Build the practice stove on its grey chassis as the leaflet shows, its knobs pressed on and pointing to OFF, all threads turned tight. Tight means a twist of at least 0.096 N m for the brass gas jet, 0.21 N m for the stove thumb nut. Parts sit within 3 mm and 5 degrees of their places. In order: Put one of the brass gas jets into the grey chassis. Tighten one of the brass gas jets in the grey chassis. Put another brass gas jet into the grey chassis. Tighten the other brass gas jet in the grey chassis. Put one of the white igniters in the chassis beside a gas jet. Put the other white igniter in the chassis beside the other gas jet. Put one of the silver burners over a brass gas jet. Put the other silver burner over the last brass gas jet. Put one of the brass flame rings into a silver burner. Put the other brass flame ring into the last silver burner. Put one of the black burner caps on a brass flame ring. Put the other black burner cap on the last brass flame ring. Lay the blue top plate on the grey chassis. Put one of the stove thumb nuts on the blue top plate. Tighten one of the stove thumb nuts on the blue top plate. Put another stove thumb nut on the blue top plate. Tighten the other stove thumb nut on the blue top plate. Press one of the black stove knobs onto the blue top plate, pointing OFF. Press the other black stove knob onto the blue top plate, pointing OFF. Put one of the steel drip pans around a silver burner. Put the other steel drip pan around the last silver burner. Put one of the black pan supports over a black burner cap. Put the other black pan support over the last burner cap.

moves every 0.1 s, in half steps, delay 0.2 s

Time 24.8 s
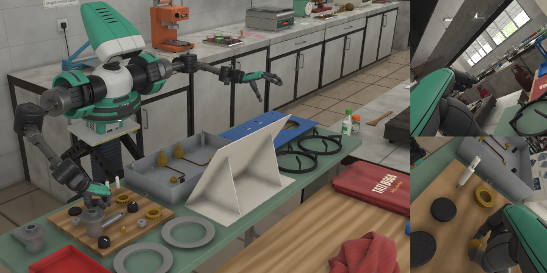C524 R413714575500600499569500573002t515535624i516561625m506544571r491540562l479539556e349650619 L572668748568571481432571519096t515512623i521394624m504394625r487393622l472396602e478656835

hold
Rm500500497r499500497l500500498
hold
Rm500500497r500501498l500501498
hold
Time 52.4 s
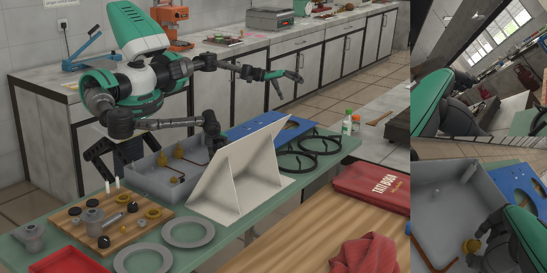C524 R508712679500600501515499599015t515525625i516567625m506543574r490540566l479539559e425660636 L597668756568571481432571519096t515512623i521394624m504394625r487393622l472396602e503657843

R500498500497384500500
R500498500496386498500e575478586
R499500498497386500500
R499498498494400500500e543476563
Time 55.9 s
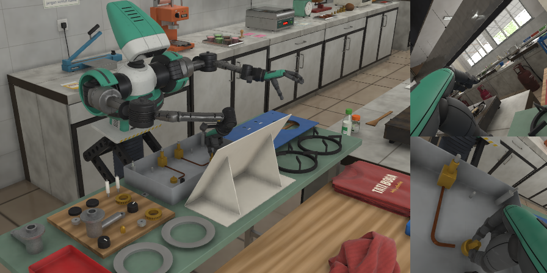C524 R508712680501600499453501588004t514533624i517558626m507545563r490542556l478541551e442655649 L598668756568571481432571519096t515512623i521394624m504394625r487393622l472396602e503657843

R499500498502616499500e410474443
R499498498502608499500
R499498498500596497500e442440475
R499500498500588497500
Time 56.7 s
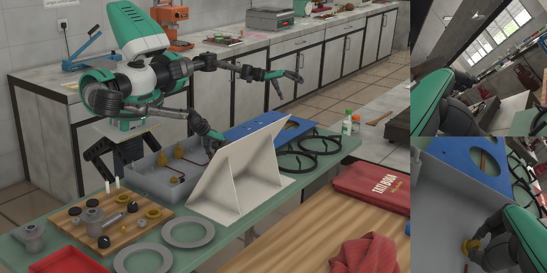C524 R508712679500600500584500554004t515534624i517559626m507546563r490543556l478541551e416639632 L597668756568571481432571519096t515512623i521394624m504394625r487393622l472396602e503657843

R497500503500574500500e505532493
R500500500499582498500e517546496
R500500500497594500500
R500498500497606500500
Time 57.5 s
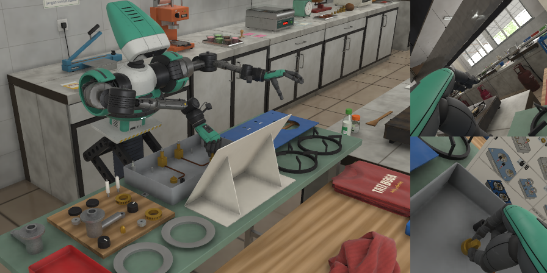C524 R508712679501600501572500431004t516534624i517559626m507546563r490543556l478541550e427640638 L597668756568571481432571519096t515512623i521394624m504394625r487393622l472396602e503657843

R500500503498616501500e570514567
R500500503498614501500
R498498501500614503500e553520563
R498498501500614503500e542534553
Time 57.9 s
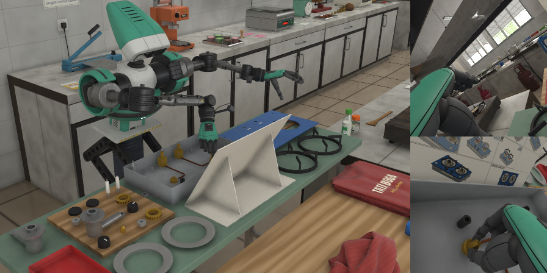C524 R508712679501600501508501400004t515533624i517558626m507546563r490543556l478541550e443642651 L597668756568571481432571519096t515512623i521394624m504394625r487393622l472396602e503657843

R501498502500598503500e531532542
R500500500500576503500t505515495e519516531
R500498500500546500500
hold
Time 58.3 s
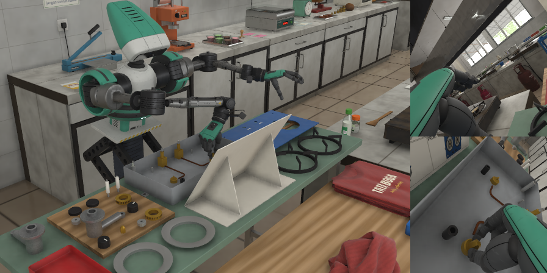C524 R508712679501600500435500424004t515533624i517558626m507546563r490543556l478541550e451649661 L598668756568571481432571519096t515512623i521394624m504394625r487393622l472396602e503657843

R500500500500504500500
hold
Rt503513496i501487495
Rt501506499i500495499
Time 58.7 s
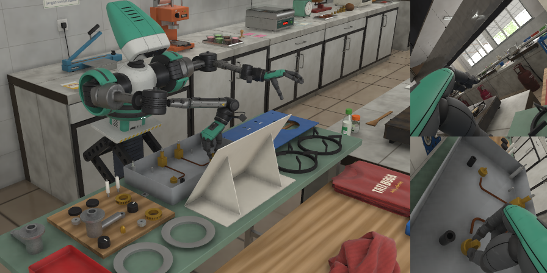C524 R508712679501600500421500439004t517533624i517558626m507546563r490543556l478541550e453649663 L597668756568571481432571519096t515512623i521394624m504394625r487393622l472396602e503657843

Rt500499500i501500500
Rt500499500i501501500
Rt500498500i500501500
Rt500498500i500502500
Rt500496500i499505500m500500501
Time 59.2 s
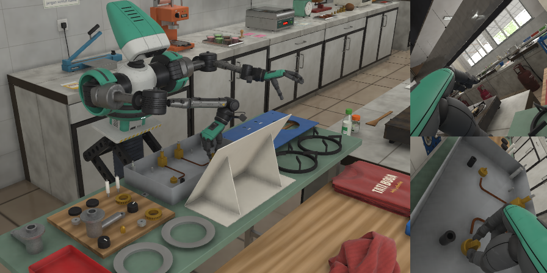C524 R508712679501600500421500439007t516531625i517560626m507546563r490543556l478541550e453649664 L597668756568571481432571519096t515512623i521394624m504394625r487393622l472396602e503657843

Rt500495499i499508499m500501503r500500503l500499503
Rt499497500i499506500m500499505r500498506l501497504
Ri499503500m500498508r500496505l501498506
R500498500500498500500m500499505r500498505l500500503
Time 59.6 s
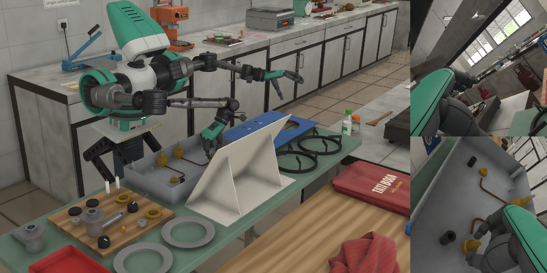C524 R508712679501600500421500439014t516527624i516566626m507546565r490543558l478541552e453649663 L598668756568571481432571519096t515512623i521394624m504394625r487393622l472396602e503657843

R499500498500480500500m499501503r500499505l500500502
R499500498500454500500m499500502r500501503l500500502e489498481
R500498500500424500500m500500502r500500502l501499502e481480471
R500498500500402500500l501500502e473458465
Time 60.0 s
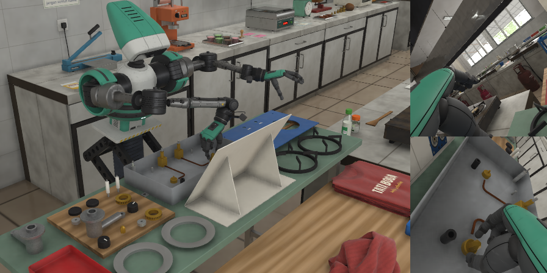C524 R508712679500600500424500435015t515526625i515568626m506544571r490540564l478539556e452649663 L598668756568571481432571519096t515512623i521394624m504394625r487393622l472396602e503657843

R499498498500392500500m500500502
R499498498500388500500
R500498500500388500500l500500501
R500498500500388500500
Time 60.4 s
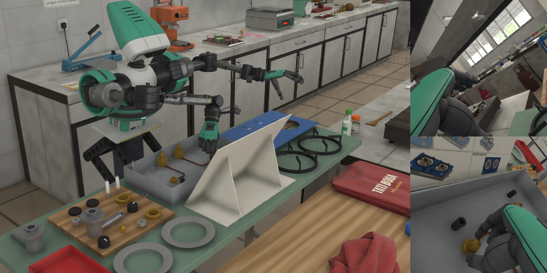C524 R508712679500600500490500401015t515526625i515568626m506544573r490540566l479539559e447642656 L598668756568571481432571519096t515512623i521394624m504394625r487393622l472396602e503657843

R500500500500388500500e427484439
R498500501500388500500e421488441
R500498500502388499500e419492448
R500500500502388499500
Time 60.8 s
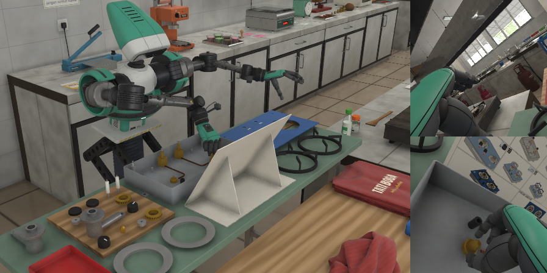C524 R508712679500600500566500425015t515526625i515568626m506544574r490540566l479539560e434638643 L598668756568571481432571519096t515512623i521394624m504394625r487393622l472396602e503657843

R502498499502396499500e435500466
R499502498500408500500
R502500499502416499500
R502500499502424499500
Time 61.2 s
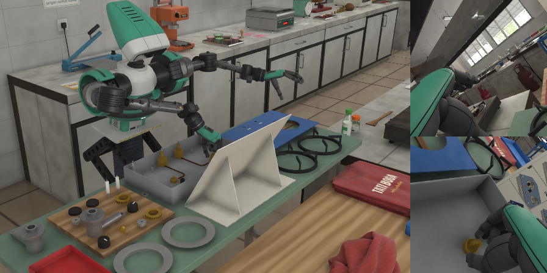C524 R508712679500600499600500492015t515526625i515568626m506544574r490540566l479539560e419637634 L597668756568571481432571519096t515512623i521394624m504394625r487393622l472396602e503657843

R502498499502428499500
R502498499501430502500e497556490
R502500499500422500500e504594492
R500502500500414500500e521602503
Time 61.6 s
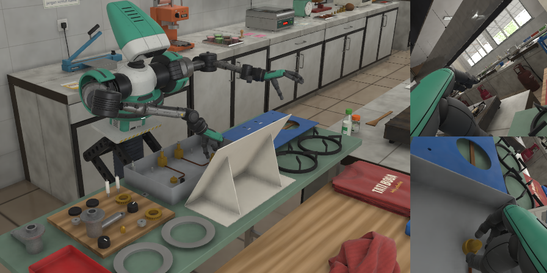C524 R508712679500600499592500540015t515526625i515568626m506544574r490540566l479539560e415639632 L597668756568571481432571519096t515512623i521394624m504394625r487393622l472396602e503657843

R499502498500406500500
R500500500500396500500
R500500503500388500500
R500500503500386500500e593508560
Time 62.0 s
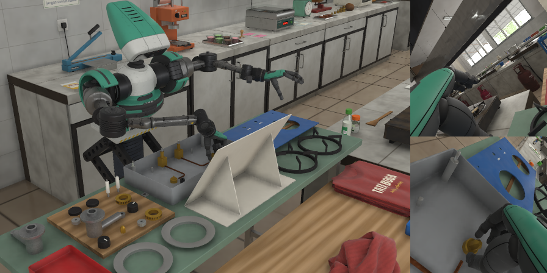C524 R508712679500600500545500590015t515526625i515568626m506544574r490540566l479539560e419657632 L597668756568571481432571519096t515512623i521394624m504394625r487393622l472396602e503657843

R498500501500386500500e593488570
R500498500497386500500
R500498500497386500500e582480585
R500500500497386500500
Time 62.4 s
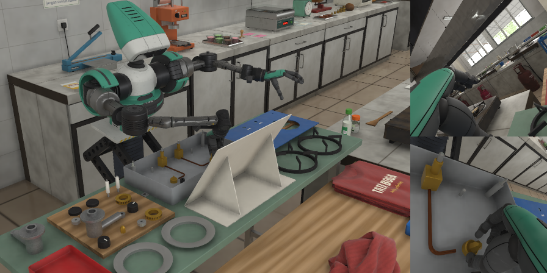C524 R508712679501600501475499597015t515526625i515568626m506544574r490540566l479539560e436660644 L598668756568571481432571519096t515512623i521394624m504394625r487393622l472396602e503657843

R499498498496394498500
R499498498494414500500e535482551
R499498496494442500500
R502498496496472501500
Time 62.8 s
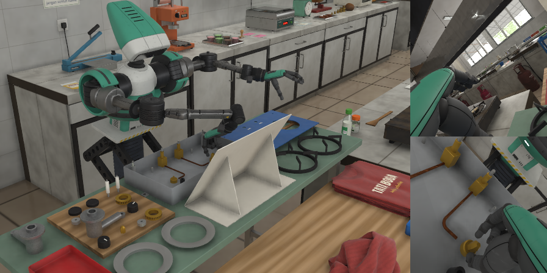C524 R508712680501600502409500543015t515526625i515568626m506544574r490540566l479539560e450657659 L598668756568571481432571519096t515512623i521394624m504394625r487393622l472396602e503657843

R500500497
Re501492502
R499500498499500498500
hold
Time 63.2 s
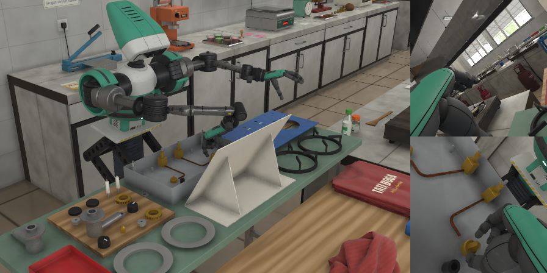C524 R508712679500600501403500525015t515526625i515568626m506544574r490540566l479539560e453655664 L597668756568571481432571519096t515512623i521394624m504394625r487393622l472396602e503657843

hold
Rt500506500i500493500
R500500500
Rt500506500i501493500
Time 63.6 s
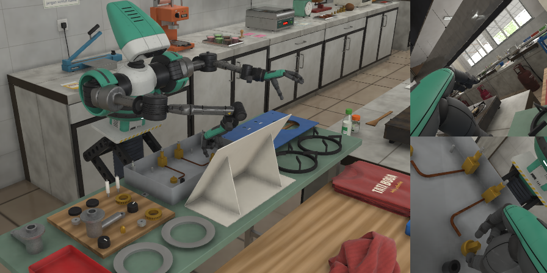C524 R508712679501600500403501525015t515526625i515568626m506544574r490540566l479539560e453654663 L597668756568571481432571519096t515512623i521394624m504394625r487393622l472396602e503657843

Rt500501500i501493500
Ri501493499
Ri501493499
Rt500511497i501491497r500500499l500500499
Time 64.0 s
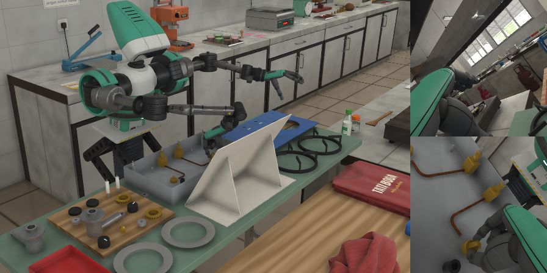C524 R508712679501600500403501525006t515530625i516559626m506544574r490540566l479539560e453654663 L598668756568571481432571519096t515512623i521394624m504394625r487393622l472396602e503657843

Rt502520493i503484493m500500497r500500497l500500498
Rt503528490i504476489l501500497
Rt503526490m500500497r500500497
R498498501500512500500m500500497r500500497l501501497
R498498501500534500500m500500497r500500497
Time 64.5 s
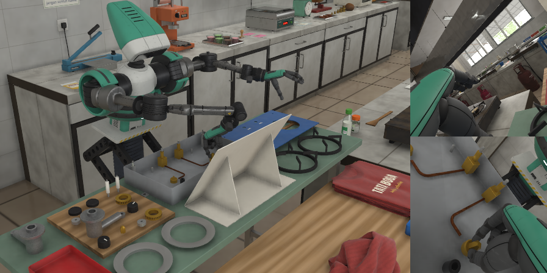C524 R508712679501600500403501525003t515532624i517557626m506544571r490540563l479539557e453654663 L598668756568571481432571519096t515512623i521394624m504394625r487393622l472396602e503657843

R500498500500562500500m500500497r500500497l500500498
R500500500500590500500m500500497r500500497l500500498e463508447
R500500500502606499500
R500498500502612499500t505524491m500500497r500501498l500501498e430506418
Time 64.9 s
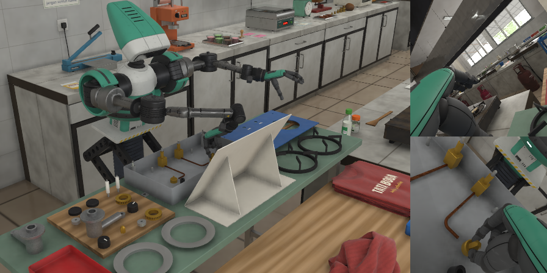C524 R508712679500600499416501554003t514533624i517557626m506544568r490540560l479539554e451656660 L598668756568571481432571519096t515512623i521394624m504394625r487393622l472396602e503657843

R500500500502614499500
R500500497502614499500m500500497e410498421
R500498497502614499500t506525491m500501498r499501499l500501499
R500498497502614499500e410478443
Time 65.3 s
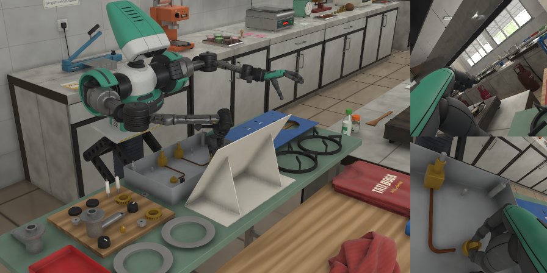C524 R508712680500600499481501598003t514533624i517557626m506544564r491541557l479540552e438657645 L598668756568571481432571519096t515512623i521394624m504394625r487393622l472396602e503657843

R499500498502610499500
R499500498500600497500r500502499e439450471
R499500498499590498500e460428487
R499500498500582500500
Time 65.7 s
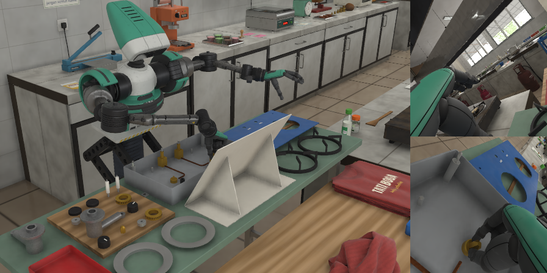C524 R508712679500600500550500587003t515533624i517558626m506545563r490541557l478541551e420653633 L598668756568571481432571519096t515512623i521394624m504394625r487393622l472396602e503657843

R496498498500576500500
R496500498499570498500e494472502
R497500500499568498500e499502498
R499498498499566498500t506523491i503475488
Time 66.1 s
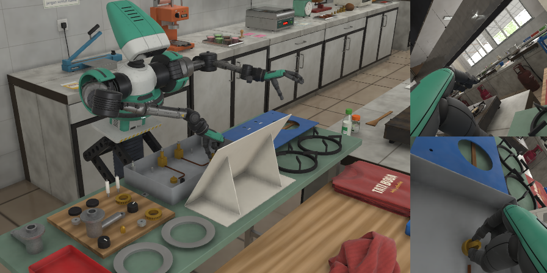C524 R508712679500600500593500537003t515534624i517558626m506545563r490543556l478541551e415639632 L598668756568571481432571519096t515512623i521394624m504394625r487393622l472396602e503657843

R499498498499552498500
R497498500497536500500
R497498500498528501500
R499498498498530501500
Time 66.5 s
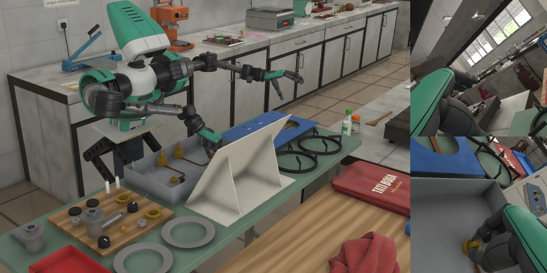C524 R508712679501600501600499496003t514534624i517558626m506545563r490543556l478541551e416640632 L598668756568571481432571519096t515512623i521394624m504394625r487393622l472396602e503657843

R499498498500534500500t508523491
R497498500500536500500e519494510
R497498500498536501500
R497498500498536501500
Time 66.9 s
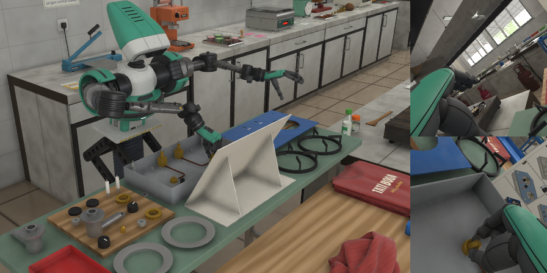C524 R508712679501600501596499474003t514534624i518558626m506545563r490543556l478541551e419641633 L598668756568571481432571519096t515512623i521394624m504394625r487393622l472396602e503657843

R497498500498536501500
R497498500498536501500t510524491
R497498500500536500500
R497498500500536500500e527498516
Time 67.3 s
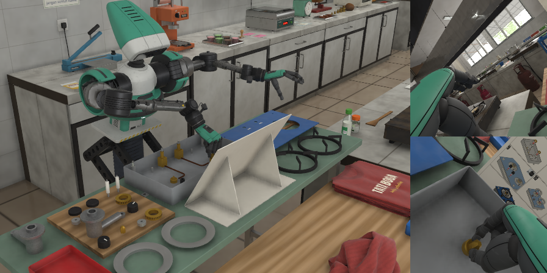C524 R508712679501600500587500450003t513534624i518558626m506545563r490543556l478541551e424640636 L598668756568571481432571519096t515512623i521394624m504394625r487393622l472396602e503656843

R495498497498536501500t505522491
R495498497498536501500
R493498495498536501500t496513494i503475488
R489498499500536503500t493507497i502479490
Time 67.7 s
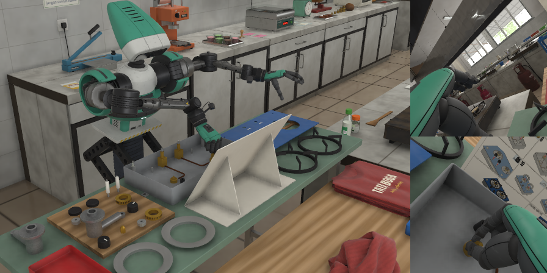C524 R509712680501600500571499430000t525543622i518556625m506545563r490543556l478541551e429640639 L598668756568571481432571519096t515512623i521394624m504394625r487393622l472396602e503657843

R487498500500532503500t493506497i503479490e524500519
R486498502500524503500e519498516
R487498500500516503500e509498508
hold
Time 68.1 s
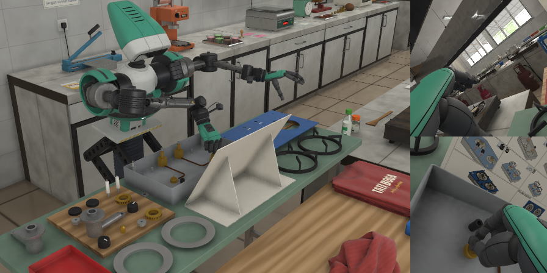C524 R510712679501600500552499415000t524550619i517554625m506545563r490543556l478541551e435641643 L598668756568571481432570519096t515512623i521394624m504394625r487393622l472396602e503657843

Rt494507497
R487500503i504478490
Rt494507497
R487500503t494503499i503482492m500499501r500500501
Rt492492503i501495497m500501504r500500503l501499503
Rt490480505i499509500m500497508r500498507l501497505
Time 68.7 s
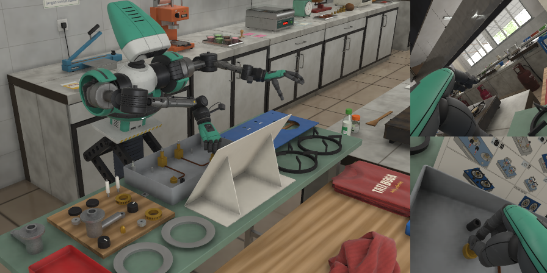C524 R509712679501600500547499412000t525550619i517554625m506545563r490543556l478541551e436641644 L598668756568571481432571519096t515512623i521394624m504394625r487393622l472396602e503657843

Rt489476505i497513500m500499507r500498508l500499505
Rt487472506i497513501m500500506l500499503
Rt485470506i498507501r500499503l500500502
Rt486478502i499502500m500500502l500500502
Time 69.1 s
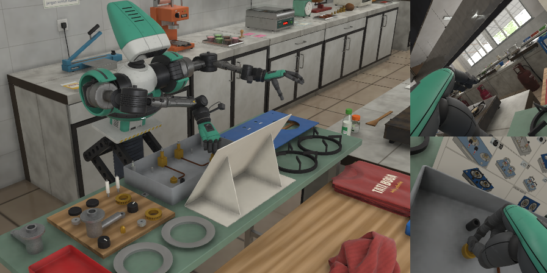C524 R509712678501600500547499412000t526548619i517559625m506543569r490541561l479539555e436641644 L598668756568571481432571519096t515512623i521394624m504394625r487393622l472396602e503657843

Rt498498500m500500501
Rt503507500m500499501l501500502
hold
Rt503505500m500500501
